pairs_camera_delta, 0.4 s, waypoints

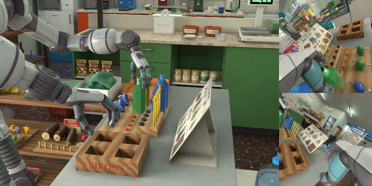R -131 107 1216, 29 86 42, 87 -42 25, 49, tips 22 23 153, 30 93 154, 6 93 154. L 1 -52 1957, -1 95 31, -56 -26 78, 86, tips 21 -5 153, 34 -111 155, 9 -111 154. Camera 743, 1 -95 -32

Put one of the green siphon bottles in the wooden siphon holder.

R: position x=+0 y=+0 z=+0 grip=+1 thumb thumb_x=+0 thumb_y=+0 thumb_z=+0 index index_x=+0 index_y=+0 index_z=+0 middle middle_x=+0 middle_y=+0 middle_z=+0 | L: position x=-1 y=+46 z=+15 rotation rx=+0.1 ry=+0.3 rz=+0.0 grip=+1 thumb thumb_x=+0 thumb_y=+0 thumb_z=+0 index index_x=+0 index_y=+0 index_z=+0 middle middle_x=+0 middle_y=+0 middle_z=+0
